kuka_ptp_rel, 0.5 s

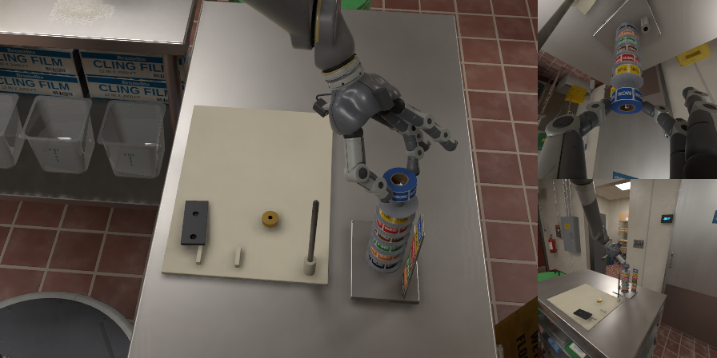R joints 26 50 18 91 111 -50 -140, 721 -308 242, 27 -60 -75, 93 38 3, 47, tips 0 -37 176, 30 98 175, 0 33 178, -30 98 176. Torso joints 987. Base. Camera 233 -884 1137, 26 57 -78, 91 -41 1

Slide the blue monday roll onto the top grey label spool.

PTP_REL {A1 2.14, A2 0.83, A3 1.82, A4 -1.72, A5 3.12, A6 0.60, A7 -4.72}
GRIP(32.6)
